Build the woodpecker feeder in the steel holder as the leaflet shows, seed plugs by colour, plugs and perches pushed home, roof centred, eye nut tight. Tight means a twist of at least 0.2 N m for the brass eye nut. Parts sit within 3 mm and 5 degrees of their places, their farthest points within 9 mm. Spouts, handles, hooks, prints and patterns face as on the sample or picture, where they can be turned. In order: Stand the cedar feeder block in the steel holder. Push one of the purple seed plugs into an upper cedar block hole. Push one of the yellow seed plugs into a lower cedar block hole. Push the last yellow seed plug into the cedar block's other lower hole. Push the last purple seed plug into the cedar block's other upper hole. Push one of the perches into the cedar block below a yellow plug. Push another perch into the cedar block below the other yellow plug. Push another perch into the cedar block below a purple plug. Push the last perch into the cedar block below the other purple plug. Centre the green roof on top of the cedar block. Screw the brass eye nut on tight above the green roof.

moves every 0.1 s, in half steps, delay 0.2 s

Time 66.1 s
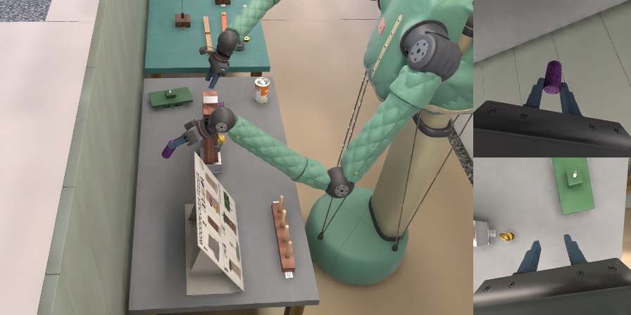C546 R487849697465593489470500595046e574783808 L460822575417556501471458414031e614854562

L605470510484514528500
L605478520484514528500e611522469
L603490532484514526500e615520481
L597498543484514526500e612516489
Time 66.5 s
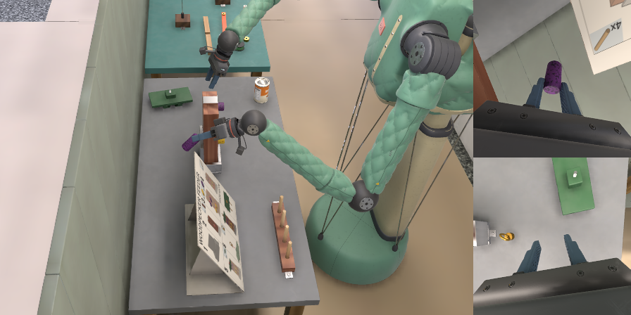C546 R487849697465593489470500595046e574783808 L481812575408538504473442423031e636859551

L591506556484514528500
L583512564484516528500
L573516570483516530500
L561516573483516530500
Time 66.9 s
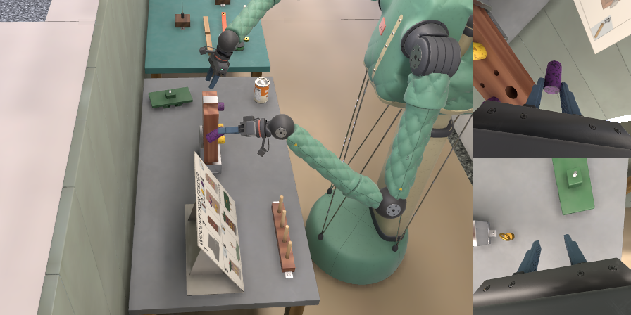C546 R487849697465593489470500595046e574783808 L502812585402520510478428434031e661863549

L545516571483516530500
L530516566483516530500
L512514555483516530500
L498506542484514528500
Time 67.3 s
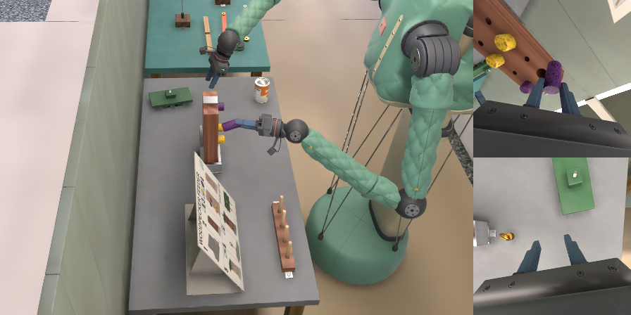C546 R487849697465593489470500595046e574783808 L515815600402500521489416446031e678864550

L489504526488512523500
L486500510492510516500
L491498501495506509500
hold
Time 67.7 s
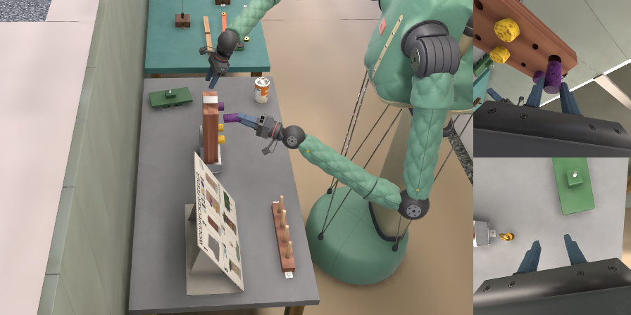C546 R487849697465593489470500595046e574783808 L515817610406484531501410457031e678863548

hold
hold
L501498498
hold
